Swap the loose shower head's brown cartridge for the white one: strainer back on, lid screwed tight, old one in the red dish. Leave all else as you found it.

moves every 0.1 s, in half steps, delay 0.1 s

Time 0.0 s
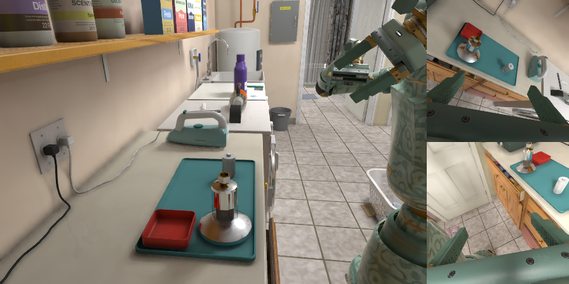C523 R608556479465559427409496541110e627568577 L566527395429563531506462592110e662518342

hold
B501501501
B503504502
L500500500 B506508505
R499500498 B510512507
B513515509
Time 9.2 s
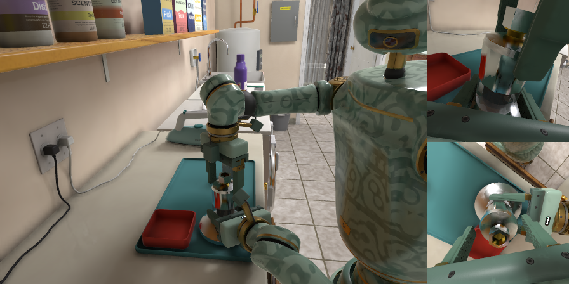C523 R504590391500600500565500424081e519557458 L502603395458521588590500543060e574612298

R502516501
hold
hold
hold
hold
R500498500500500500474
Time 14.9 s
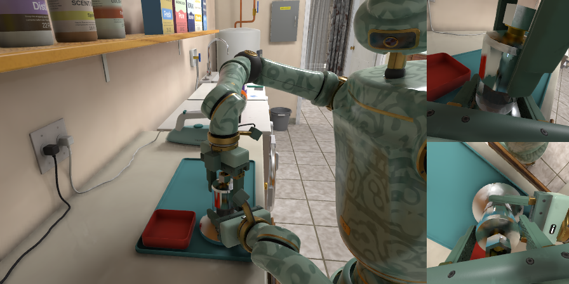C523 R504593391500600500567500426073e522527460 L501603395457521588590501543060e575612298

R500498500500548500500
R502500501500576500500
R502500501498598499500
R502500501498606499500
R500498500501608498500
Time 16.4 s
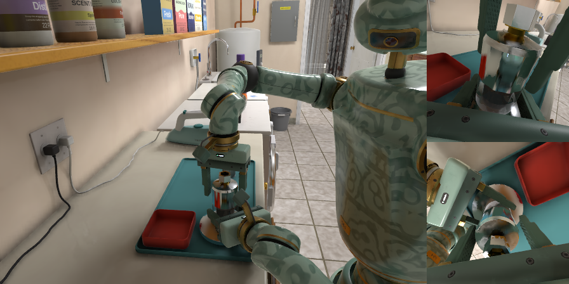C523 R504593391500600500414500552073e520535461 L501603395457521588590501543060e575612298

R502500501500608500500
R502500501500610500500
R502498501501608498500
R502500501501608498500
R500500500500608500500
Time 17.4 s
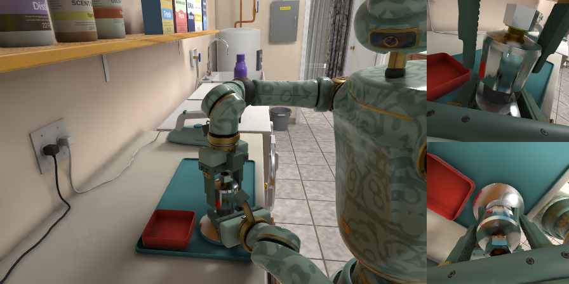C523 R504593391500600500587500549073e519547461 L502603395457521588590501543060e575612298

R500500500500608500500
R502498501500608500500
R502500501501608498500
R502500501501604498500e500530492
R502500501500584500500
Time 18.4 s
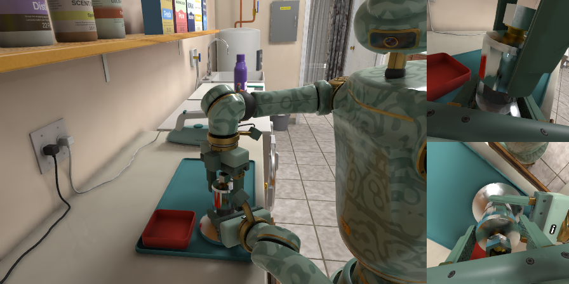C523 R504593390500600500568500427073e519556459 L502603395457521588590501543060e575612298

hold
hold
R502498501500498500481
hold
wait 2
R499500502500488500500
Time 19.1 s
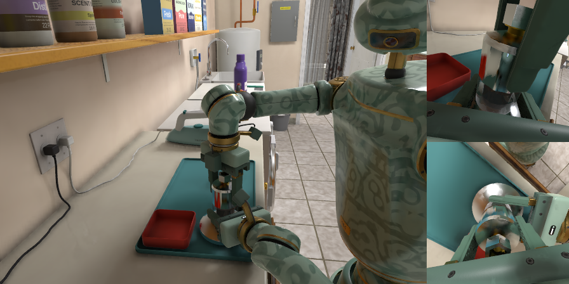C523 R505593390500600500569500428061e519556459 L502603395457521588590501543060e575612298

R499500502500464500491
R499498502500436500500
R500498500500410500500
R500498500500396500500
R498498499500390500500
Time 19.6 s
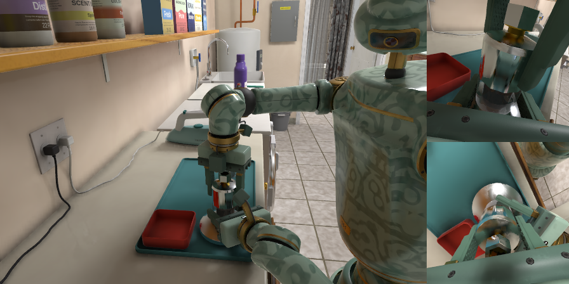C523 R505593391500600501597500476061e519551460 L502603395457521588590500543060e575612298

R498498501500392500500
R498498501498392501500
R498498499499390502500
R498498499499390502500e501482502
R498498499499392502500
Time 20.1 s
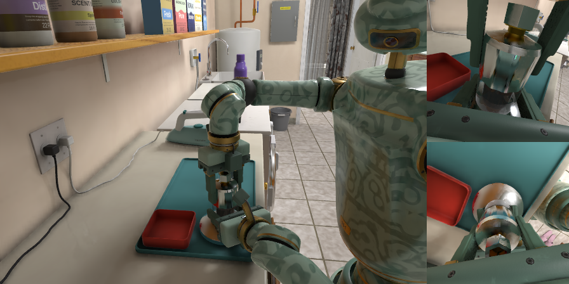C523 R505593391500600501570499572061e519544461 L501603395457521588590500543060e575612298

R498498499498392501500
R496498499498390501500
R496498499499390502500
R496498499499390502500
R496498499498390501500
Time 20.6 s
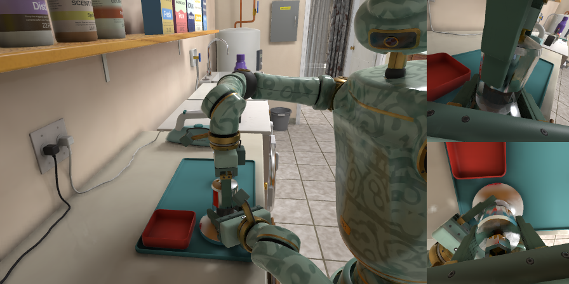C523 R505593391500600501474499597061e520538461 L501603395457521588590500543060e575612298

R496498499498390501500
R497498497499390502500
R497498497499390502500
R499498498498390501500e502490501
R499498498498390501500
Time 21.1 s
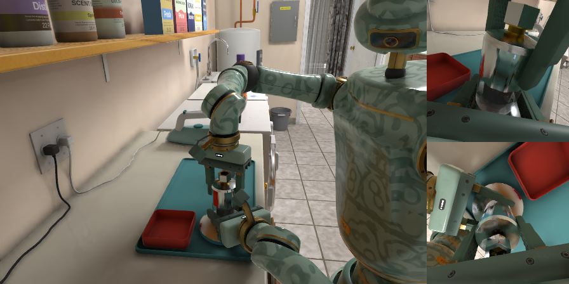C523 R505593391500600501403500526061e521533461 L501603395457521588590500543060e575612298

R499498498498390501500
R499496498499392502500
R499496498499390502500
R499496498498390501500
R499496498498390501500
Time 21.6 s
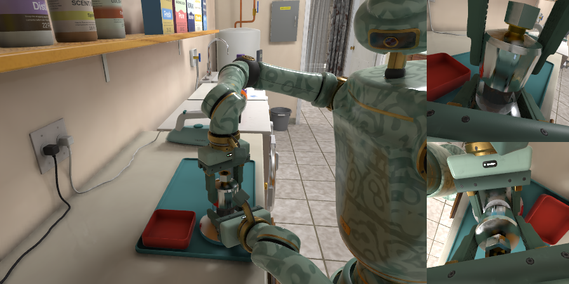C523 R505593391500600501429501429061e521530461 L501603395457521588590501543060e575612298

R499496498499390502500
R499496498498390501500
R499496498498390501500
R499496498499390502500
R499498498499402502500
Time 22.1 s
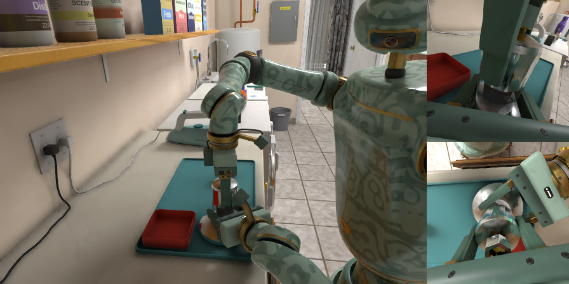C523 R505593391501600501525501403061e522527460 L501603395458521588590500543060e575612298

R499496498498422501500
R499496498498450501500
R499498498498478501500
hold
hold
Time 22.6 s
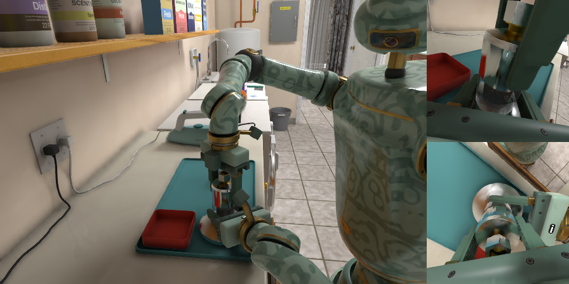C523 R505593391501600501568500427061e523526460 L501603395458521588590501543060e575612298

R499498498498502501512
R499498498498506501500
R501498498498520499500e496512505
R500498500498540499500
R500500500500570500500
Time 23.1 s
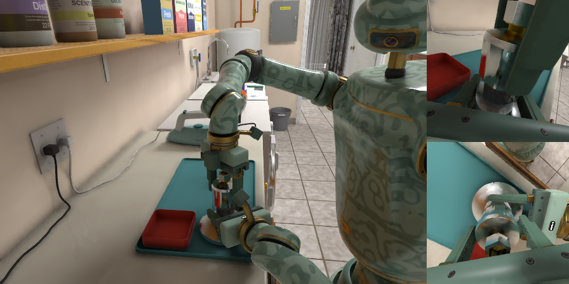C523 R504592391501600500559500419073e522527460 L501603395457521588590501543060e575612298

R502500501500596500500
R502498501500606500500
R502498501500606500500
R502500501498608499500
R502500501498608499500
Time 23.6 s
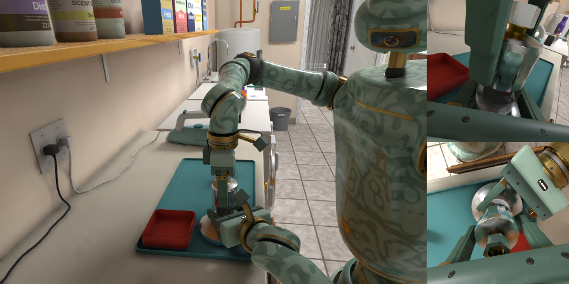C523 R504592391500600500471500404073e522529461 L502603395457521588590501543060e575612298

R500500500499608498500
R500500500501610498500
R500498500500610500500
R502498501500608500500
R501500502500608500500
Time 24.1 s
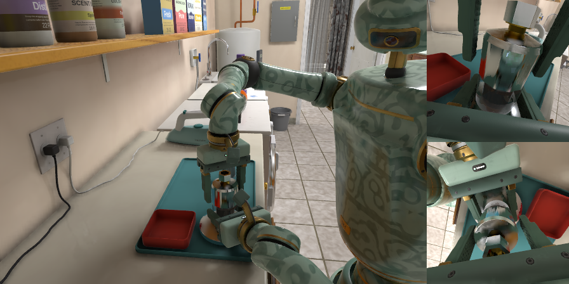C523 R504592390500600500403500477073e521532461 L502603395457521588590501543060e575612298

R499500502500608500500e495520503
R500500500498608499500
R500500500500610500500
R502498501501608498500
R502500501501608498500
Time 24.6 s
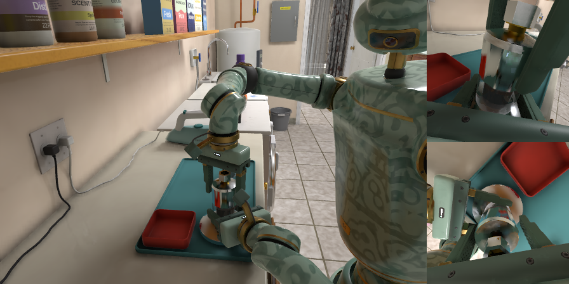C523 R504592391500600500432500573073e520536462 L502603395457521588590501543060e575612298

R500500500500608500500
R502500501500608500500
R502500501500608500500e496526499
R502500501500610500500
R502500501500608500500
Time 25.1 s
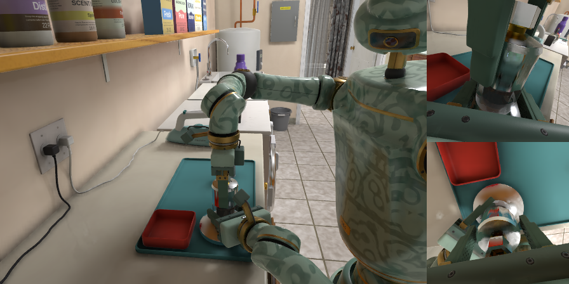C523 R504592391500600500528500596073e519542462 L502603395457521588590501543060e575612298

R500498500501608498500
R500500500501608498500
R502500501500606500500
R502500501500608500500
R502500501500608500500
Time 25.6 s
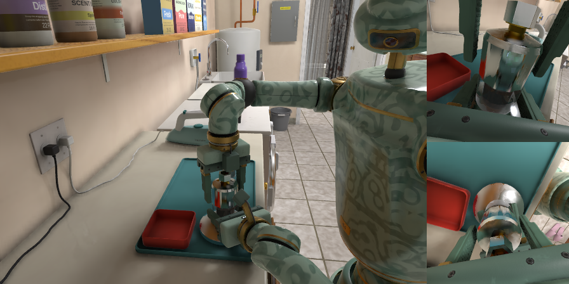C523 R504592391500600500597500524073e519548461 L502603395457521588590501543060e575612298

R500500500500608500500
R500500500501604498500e500530492
R502500501501580498500
R502500501500552500500
R502500501500526500500
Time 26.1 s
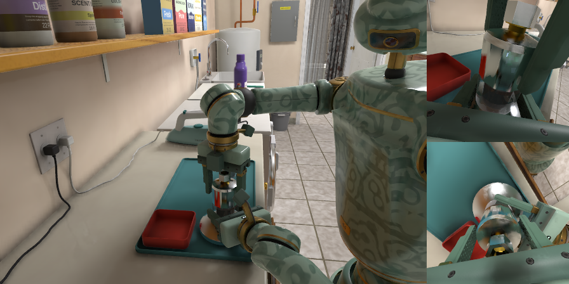C523 R504592391500600500579500439073e519554460 L502603395457521588590501543060e575612298

hold
hold
R500498500500498500481
hold
hold
hold
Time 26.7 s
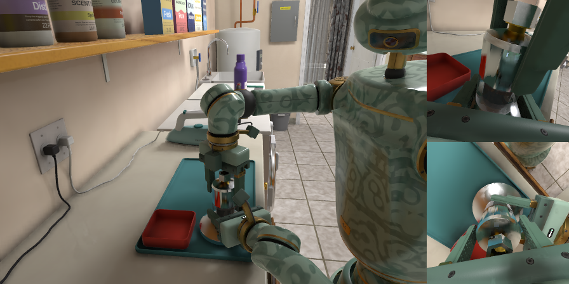C523 R504592391500600500575500434073e519554460 L502603395457521588590501543060e575612298

hold
hold
hold
hold
R499496502500502500492
R499494502
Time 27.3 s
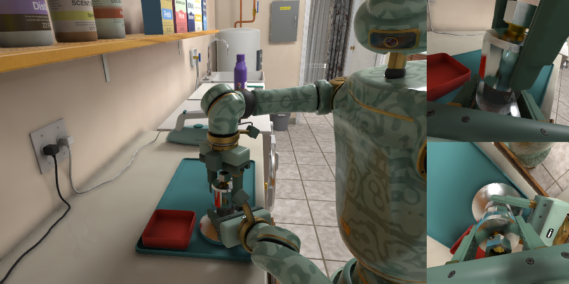C523 R505592390500600500575500434061e519554460 L502603395457520588590501543060e575612298

R499492502
hold
R499494502499496502500
R500494500499480502500
R500494500499458502500
R500494500499430502500
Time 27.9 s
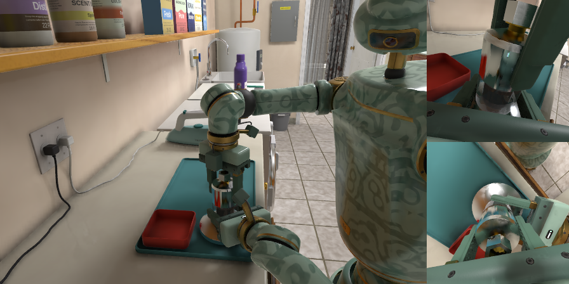C523 R505592391501600500582499442061e519553460 L501603395458521588590501543060e574612298

R500494500499404502500
R500494500499392502500
R498496499499390502500
R498496499499392502500 L502502499
R498496499499392502500
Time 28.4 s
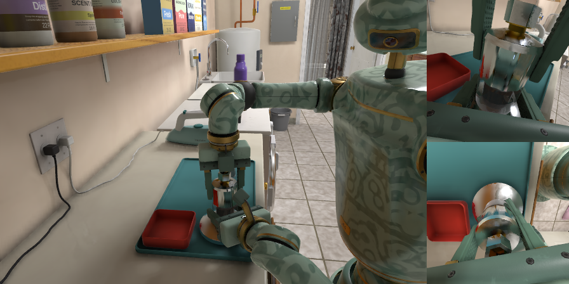C523 R505592391501600501595499531061e519546461 L501602395458521588590500543060e574612298

R498496499499390504500
R498496499497392503500
R496494499498392501500
R496494499498390501500
R496496499497392503500
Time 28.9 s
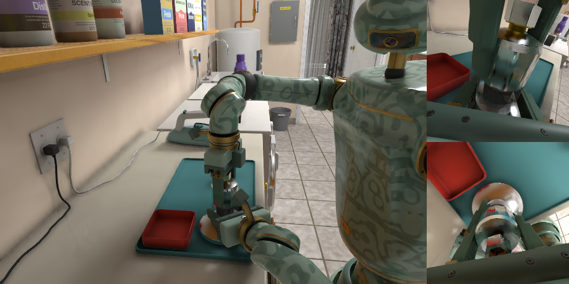C523 R505592391501600501521499598061e520539461 L501602395458521588590500543060e574612298

R499496498497392503500
R497496497498392501500
R497496497498390501500
R497496497498390501500
R499496498498390501500
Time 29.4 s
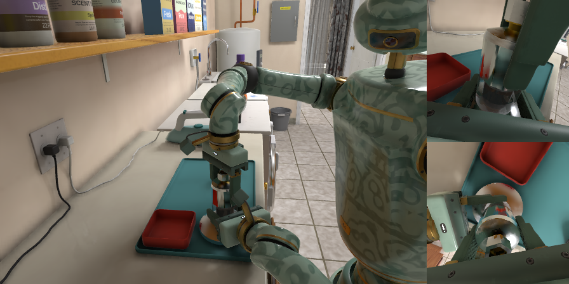C523 R505592391501600501426500567061e521533461 L501602395458521588590500543060e574612298

R499494498498392501500
R499494496498392501500
R499496496498392501500
R499496498498390501500
R499494498498390501500
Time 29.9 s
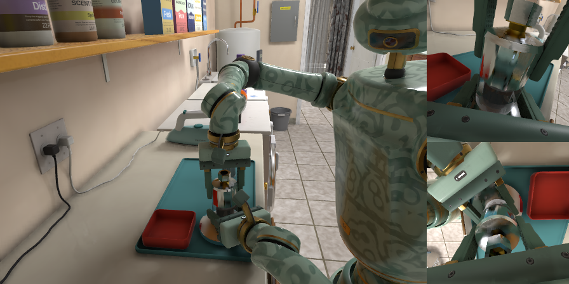C523 R505592391500600501404500470061e521530461 L501603395458520588590500543060e575612298

R499494498498390501500
R501496498499392502500
R501496498499392502500
R501494498499390502500
R501494498499390502500
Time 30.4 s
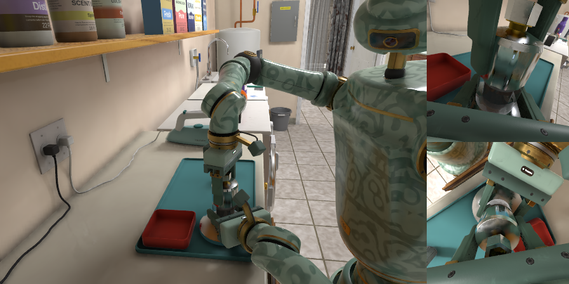C523 R504592391500600500478500403061e522527460 L501603395457520588590501543060e575612298

R500498500500392500500
R500500500500396500500
R502498501500418500500
R502496501501446502500
R502496501499472502500
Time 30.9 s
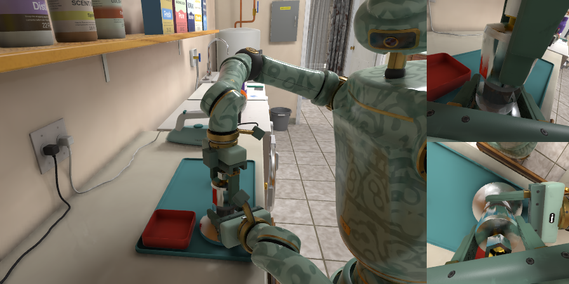C523 R504591391500600500563500422061e523525460 L501603395457520588590501543060e575612298

R500498500500492500500
hold
R502498501
hold
R502496501
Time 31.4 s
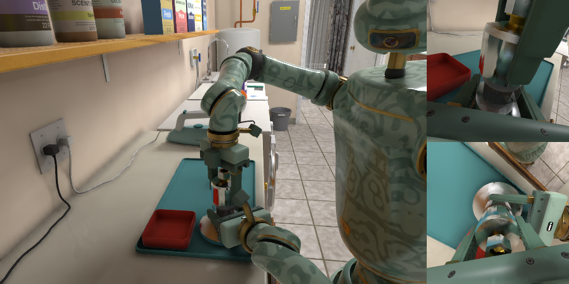C523 R504591391500600500569500427061e523524460 L501603395457520588590501544060e575612298

R500494500
hold
hold
hold
R502478501500514500500
R502454501500528500500
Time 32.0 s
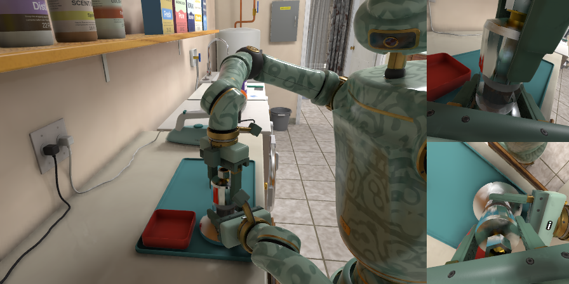C523 R504590391500600500567500426061e524523460 L502603395457520588590501543060e575612298

R502438507500540500500
R502438515500552500500
R503456540499564498500
R503480568499572498500
R503506588500570500500
